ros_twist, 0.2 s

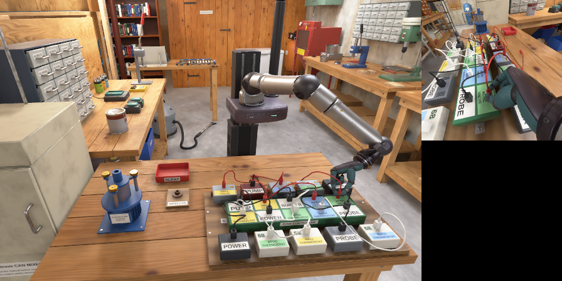R 635 160 76, 55 -36 -75, -54 -84 1, 0, tips 17 36 123, 17 58 126, 7 45 62, -10 43 56, -22 41 51. Base. Camera 1284 -421 670, -88 14 -45, 16 99 -1

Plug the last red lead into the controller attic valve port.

twist: {linear: {x: -0.002, y: -0.013, z: 0.033}, angular: {x: 0.00, y: 0.01, z: 0.68}}
gripper: {position: 0.000}
thumb: {thumb_x: 0.000, thumb_y: 0.000, thumb_z: 0.000}
index: {index_x: 0.000, index_y: 0.000, index_z: 0.000}
middle: {middle_x: 0.000, middle_y: 0.000, middle_z: 0.000}
ring: {ring_x: 0.000, ring_y: 0.000, ring_z: 0.000}
little: {little_x: 0.000, little_y: 0.000, little_z: 0.000}
cmd_vel: {linear: {x: 0.000, y: 0.000}, angular: {z: 0.00}}
